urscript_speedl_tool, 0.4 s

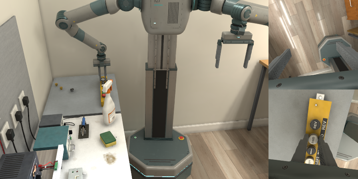R -255 881 1803, 0 100 0, 99 0 13, 27. L 478 505 1176, 0 100 0, -100 0 4, 128. Base. Camera 948, -1 48 88, 100 1 0

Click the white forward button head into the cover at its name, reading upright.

speedl(in_tool([-0.001, 0.001, 0.046, 0.00, 0.00, 0.00]), a=5) # right
rq_move(253) # right
speedl(in_tool([0.001, -0.002, 0.001, 0.00, 0.00, 0.00]), a=5) # left
rq_move(0) # left
set_base([0.000, 0.000, 0.000])
